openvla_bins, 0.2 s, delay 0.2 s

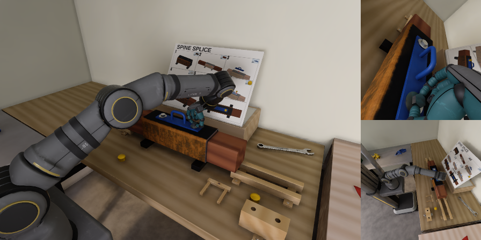R 55 21 778, 1 88 48, -58 -39 72, 11, tips 14 23 91, 14 56 92, 5 37 62. Base. Camera 1348, -2 -88 -48

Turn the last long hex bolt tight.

129 128 127 128 148 139 20 129 128 127 129 127 127 128 128 127 128 128 128
